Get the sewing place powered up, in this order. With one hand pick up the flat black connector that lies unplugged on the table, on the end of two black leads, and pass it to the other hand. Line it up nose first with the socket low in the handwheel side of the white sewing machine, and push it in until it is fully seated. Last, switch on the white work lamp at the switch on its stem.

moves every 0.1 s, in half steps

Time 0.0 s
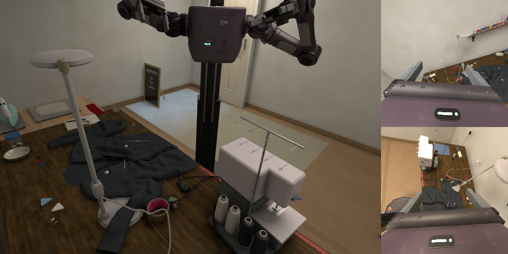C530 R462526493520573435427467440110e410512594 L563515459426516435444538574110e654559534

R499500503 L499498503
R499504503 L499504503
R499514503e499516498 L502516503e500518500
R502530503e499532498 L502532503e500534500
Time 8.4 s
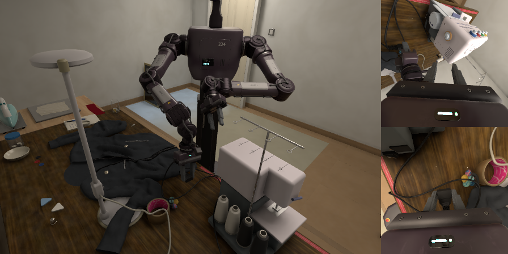C530 R499668421504597474415490449035e452586498 L526618441512555417575440471037e611592496

R543460509499540479500 L460582519503458552500
R545466512499536479500 L457584517502458553500
R540476516500528481500 L451586516500458554500
R529484513501518486500 L447588513500460554500
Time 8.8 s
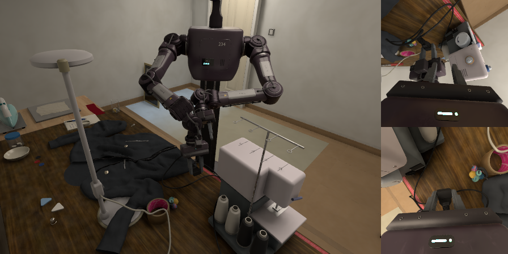C530 R507662423511595472404503472035e452588499 L516637444514561422597476499037e598597496

R517490508499510491500 L448582511498464550500
L450574507498470546500
R503498501 L461558505497478537500
L474538504497486525500
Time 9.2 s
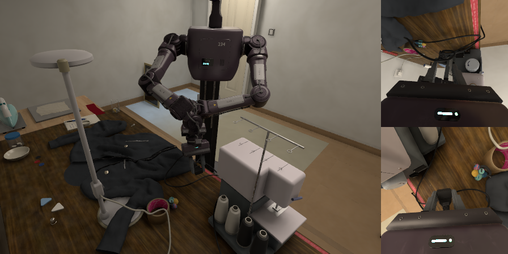C530 R509661423513595471403506475035e451589500 L507651445512564424598505519037e587604500

L485520502499492514500
hold
L501500502
hold
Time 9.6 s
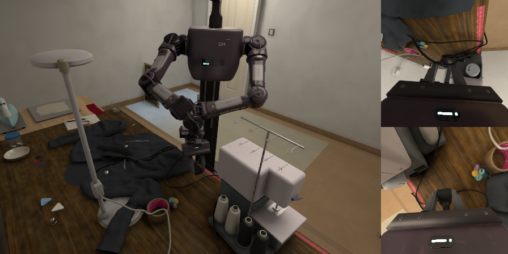C530 R509661423513595471403506474035e451589500 L504654445511564424597511523037e584605502

hold
hold
L502498503498500501500
R503498505 L503496505
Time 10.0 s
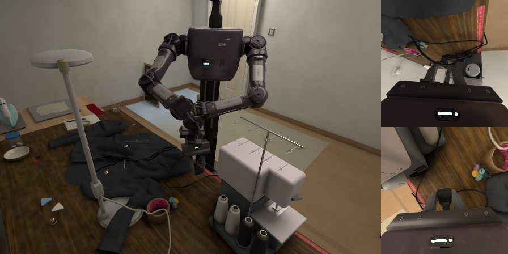C530 R509661423513595471404506474035e451589500 L505654445510564424597512523037e584605502

hold
hold
hold
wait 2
L504492500498500501500
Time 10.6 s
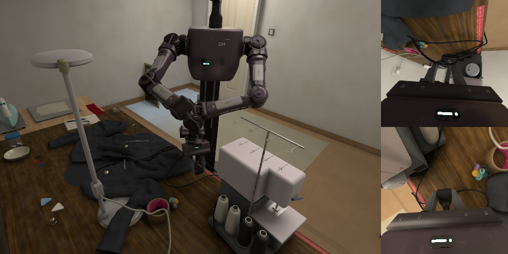C530 R509661424513595471404505474035e451589500 L505653445510564424597511523037e585605502

L506488494497498502500
L506492487495496503500
L507500481
L505512478
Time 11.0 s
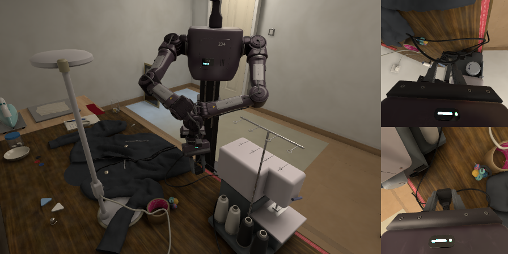C530 R509661424513595471403505474035e451589500 L506652442511562422596514524037e585604501

L507522477
L504528479498500501500
L502530480
L501528483
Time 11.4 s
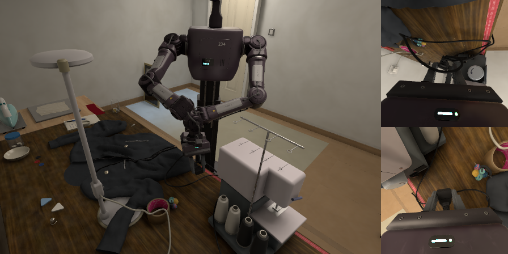C530 R509661424513595471404505474035e451589500 L506659436511562422596514524037e583607504

L502524485
L503518486
L503512489
L502506496
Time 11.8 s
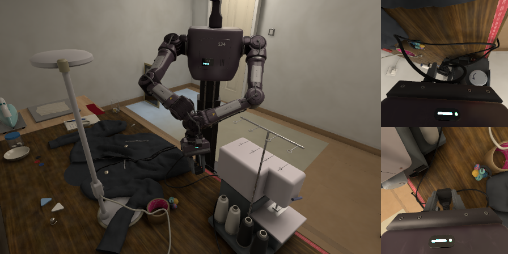C530 R509662424513595471403505474035e451589500 L506663433511562422596514524037e581608505

hold
hold
hold
hold
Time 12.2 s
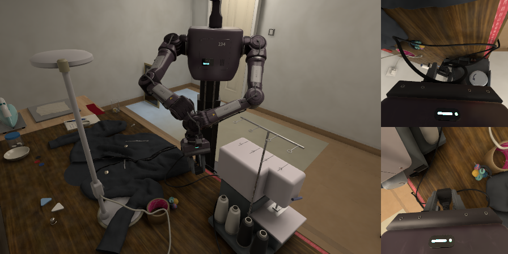C530 R509662424513595471404505474035e451589500 L506664433511562422596514524037e581609506

hold
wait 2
L501498502500500500463
hold
hold
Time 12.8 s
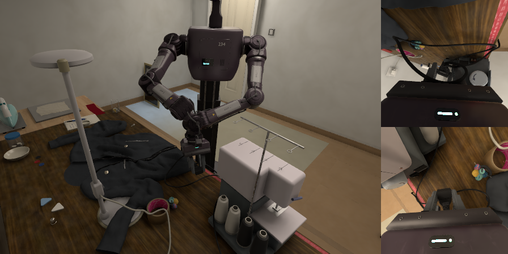C530 R509661424513595471404505474035e451589500 L506664433511562422596514524036e581609506

hold
hold
hold
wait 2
R503496501500500500525
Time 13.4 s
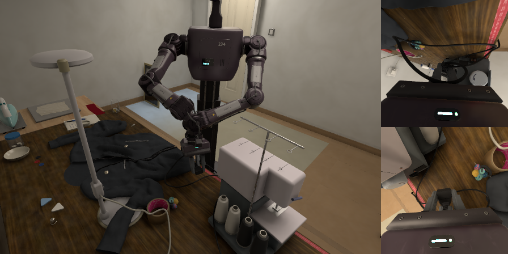C530 R509661424513595471404505474035e451589500 L506664433511562422596514524013e581609506

hold
hold
R502498503 L502498503
hold
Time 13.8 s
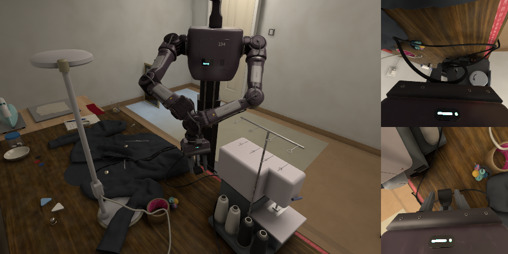C530 R509661423513595471404506474056e452589500 L506664433511562422596514524013e581609506

hold
hold
hold
R501498502
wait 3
R500494504
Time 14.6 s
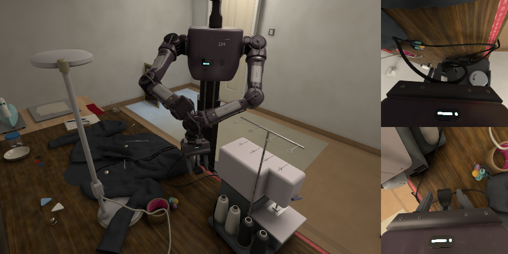C530 R509661423513595472404506474060e452589500 L506664433511562422596514524013e581609506

R500484507
R495472508500502500500
R487460510
R473456505498506501500 L504496500498498501500
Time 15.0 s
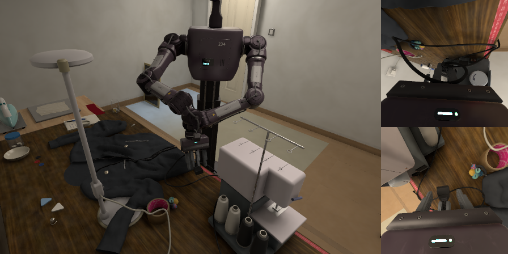C530 R507655425513595471403506476060e449588500 L506664433511562422596514524013e581609506

R449456493494514501500 L510496494497494502500
R427464481489522502500 L519494489495492503500
R406476466486530504500 L526494484493490504500
R395486454484538505500 L529496482493488504500
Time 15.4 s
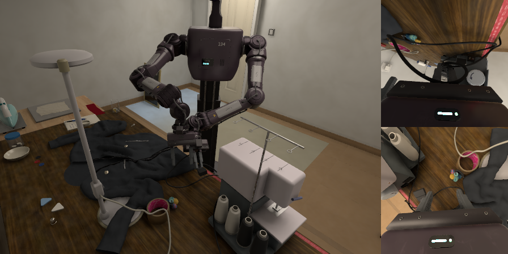C530 R492648420506593463400503491060e440585504 L510663430514559421594517529013e582608505

R388492451480544505500 L526498482495488503500
R386492452478550506500 L520498488497492502500
R385492453479554508500 L510498497497496502500
R384490456479556508500
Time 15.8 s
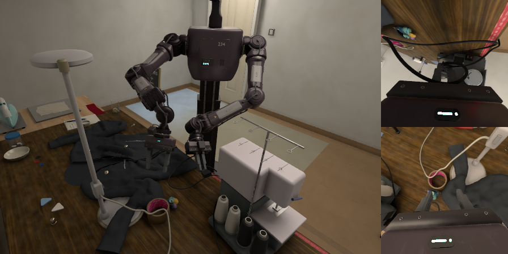C530 R463647407482585450405499533060e434584507 L514663427518557420592520535013e582608505

R382486460482556509500
R387484464485556507500
R401484472490550506500
R420484481493540504500
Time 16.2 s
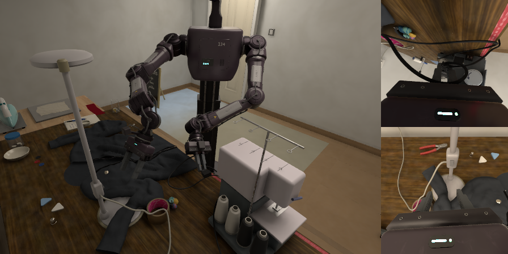C530 R441645400461580453423500564060e436583505 L513663427518557420592520535013e582608505

R447488490495526503500
R470490497498516504500
R490494499 L502496503
hold
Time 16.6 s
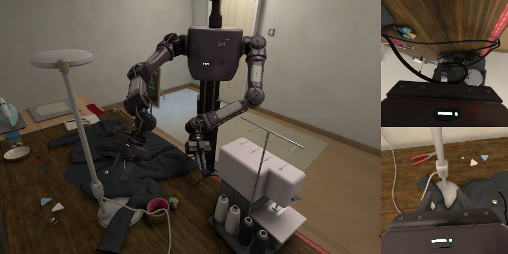C530 R433643398454578458433500574060e438581503 L514663427518557420592520535013e582608505

R502498503
hold
hold
hold
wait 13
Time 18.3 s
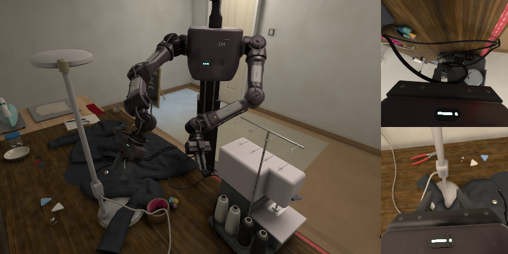C530 R433643398454578458433500574060e438581503 L514663427518557420592520535013e582608505

L507504500501498502500
L514512496506494506500
L522524494509490511500
L529534490511488514500
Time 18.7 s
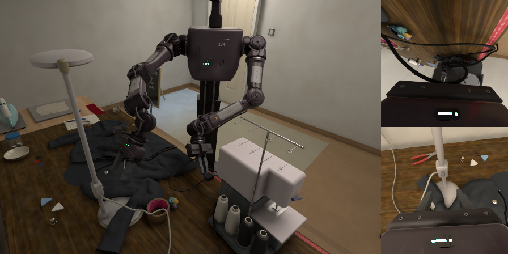C530 R433643398454578458433500574060e438581503 L517668425518562424588523541013e582610507

L536542485513484518500
L539544483514482519500
L534538486512486516500
L528526488510490513500
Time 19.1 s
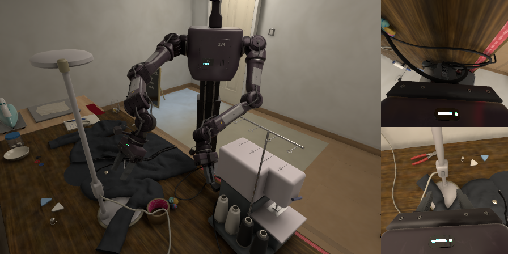C530 R433643398454578458433500574060e438581503 L524677422518572433580529553013e582614512

L520514488507494507500
L514504489
L512500493
L509496492
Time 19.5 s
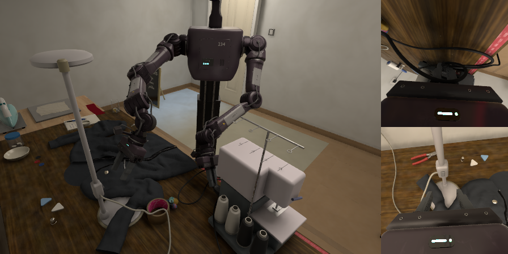C530 R433643398454578458433500574060e438581503 L526678419518574435578530555013e581614513

L511496491
L512498488
L512498488
L513500487497498499500
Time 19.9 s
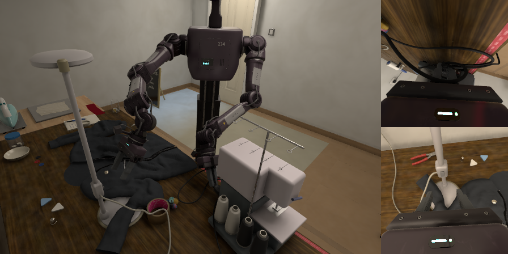C530 R433643399454578458433500574060e439581503 L526678419517575436578529555013e581614513

hold
R503498501
L510502489
L507502493
L505502497
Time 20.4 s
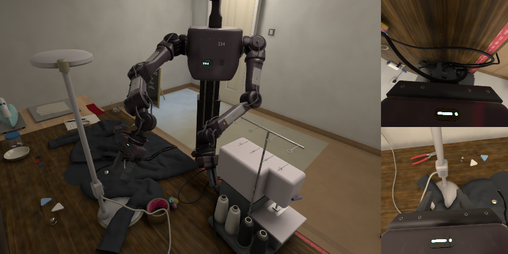C530 R433643399454578458433500574060e439581502 L526678419518575436578529555013e581614513

L503502501
L501502502
R502498503 L500502504
hold
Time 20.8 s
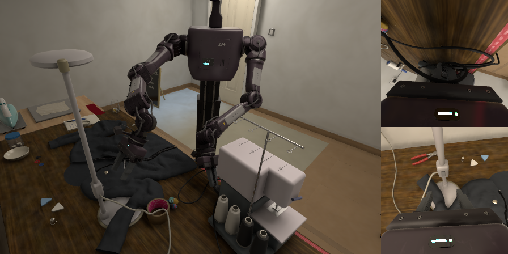C530 R433643398454578458433500574060e439581502 L527678419518574436578529555013e581614513

hold
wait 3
L499502505
L497502507
L496502509
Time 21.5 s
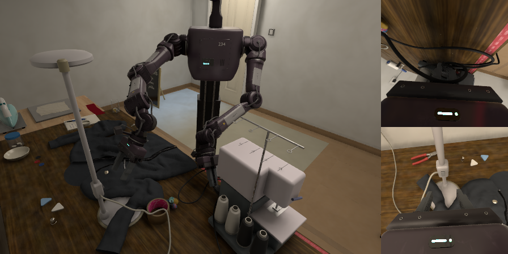C530 R433643398454578458433500574060e439581503 L527678419518574435578529556013e581614513

hold
hold
hold
R499498503500500500460 L499498505500500500500
R498500501500500500460 L502496503500500500523
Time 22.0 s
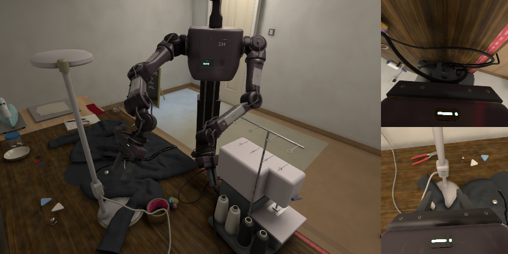C530 R433643398454578458433500574060e438581503 L527678419518574435578529556013e581614513

R495502499500500500460 L503496501
R492506495 L502494503
R493506493 L501492509
R492506491498502501460 L501488513500500500508
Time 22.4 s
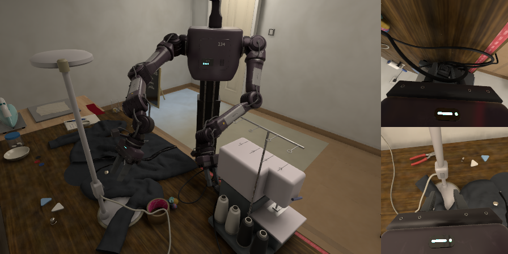C530 R431645397454578458433500574045e440581502 L526677419518574435578529555036e582615513

R492508491498502501463 L498474520
R491508494 L493460530500500500509
R491508494 L491448538
R491508494 L490438541
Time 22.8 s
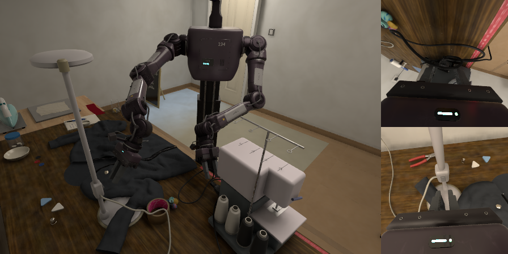C530 R428648394453578458433500575010e442580500 L525669426518574435578530556049e586615513

R491508494500502500500 L492438540
R492506495 L493444535
R496504498 L496456524
R497502499 L499472517
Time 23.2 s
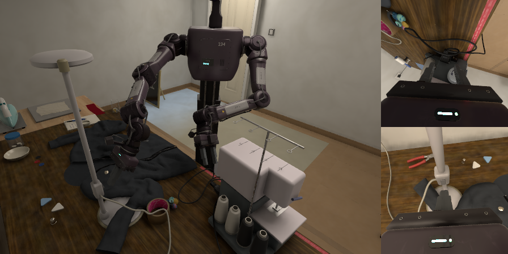C530 R426650392453578459434500575000e446580498 L523658433518574435578529555049e591613510

L501484509
hold
hold
hold
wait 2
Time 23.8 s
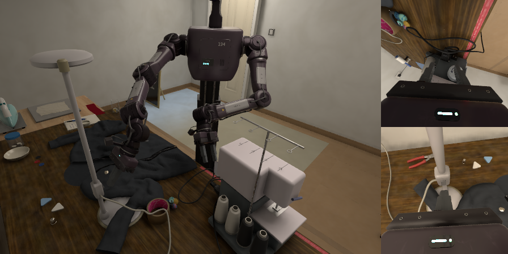C530 R426650392453578459434500575000e446580498 L523656434518574435578529556049e591612509

R501496506
hold
R503496505
hold
hold
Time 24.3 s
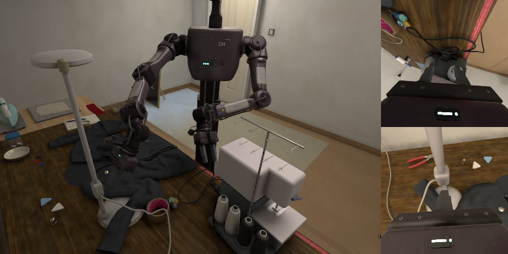C530 R426650392453578459434500575000e446580498 L523656434518574435578529556049e591612509

R501496502
R496496498
R493498493
R490498492
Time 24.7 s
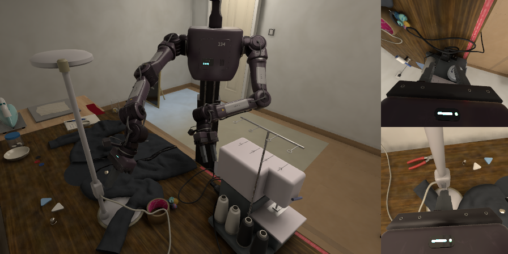C530 R424650390453578459434500575000e448579497 L523656434518574435578529556049e591612509

R491496494
R491494496
R495494499
R494494501
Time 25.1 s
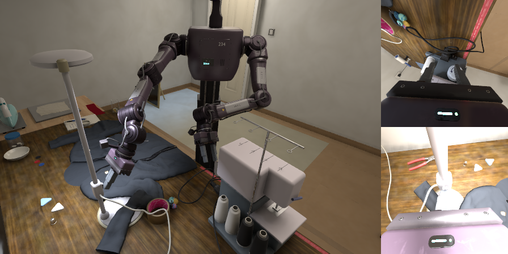C530 R423650388453578459434500575000e452578494 L523656434518574435578529556049e591612509

R494494501
hold
R500494507
R506492513498502501513
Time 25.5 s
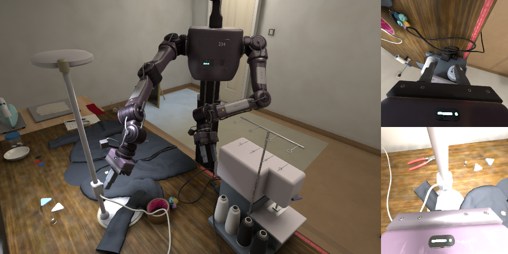C530 R424650388453578459434500575000e453577494 L523656434518574435578529556049e591612509

R516492523
R531490532500500500534
R542478542
R549464545500500500540 L502498503
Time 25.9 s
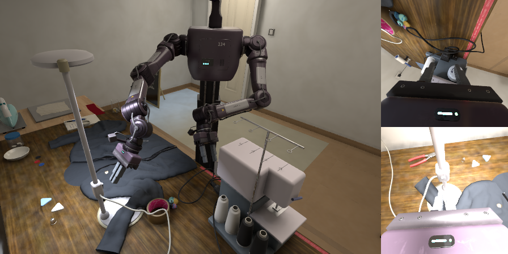C530 R430647395453578459434500575015e443580499 L523656434518574435578529556049e591612509

R551458546500500500536
R549456545
R537464534 L503498501
R525478522
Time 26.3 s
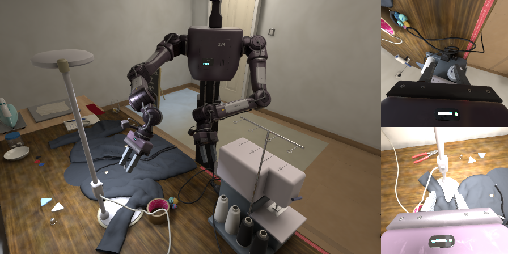C530 R438639402453578458434500575043e438582503 L522656434518574435578529556049e591612509

R513488513500500500500
hold
hold
hold
R504496502 L502498503
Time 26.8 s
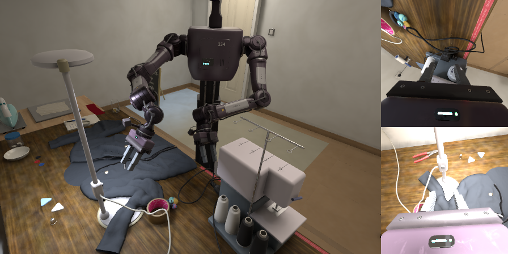C530 R440638404453578458434500575043e438583504 L522656434518574435578529556049e591612509

hold
R504496502
R505498501
hold
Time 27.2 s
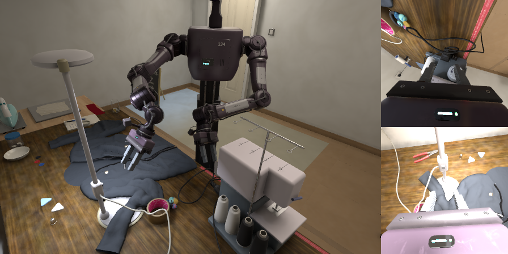C530 R440638403453578458434500575043e438583504 L523656434518574435578529556049e591612509

hold
hold
hold
hold
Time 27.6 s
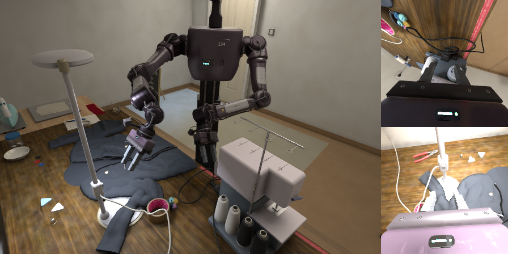C530 R440638403453578458434500575043e438583504 L523656434518574435578529556049e591612509

hold
hold
hold
hold
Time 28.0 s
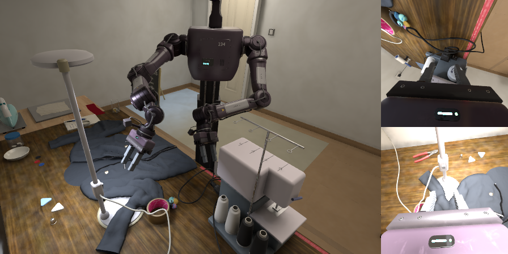C530 R440638403453578458434500575043e438583504 L523656434518574435578529556049e591612509

done
